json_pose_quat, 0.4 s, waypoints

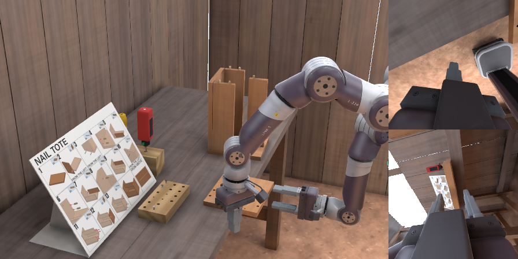R 458 61 767, 100 0 0, 0 1 -100, 49. L 511 341 827, 0 0 -100, -57 -82 0, 0. Base. Camera 179 1484 1663, 33 -84 -42, -93 -36 0
{"right": {"position": [0.458, 0.061, 0.767], "rotation": [0.502, -0.496, 0.503, -0.498], "gripper": 0.049}, "left": {"position": [0.511, 0.341, 0.827], "rotation": [0.001, -0.954, 0.301, 0.002], "gripper": 0.000}, "base": [0.000, 0.000, 0.000]}

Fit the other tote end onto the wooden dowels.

{"right": {"position": [0.529, 0.065, 0.767], "rotation": [0.498, -0.496, 0.502, -0.503]}, "left": {"position": [0.511, 0.341, 0.828], "rotation": [0.001, -0.954, 0.301, 0.003]}}
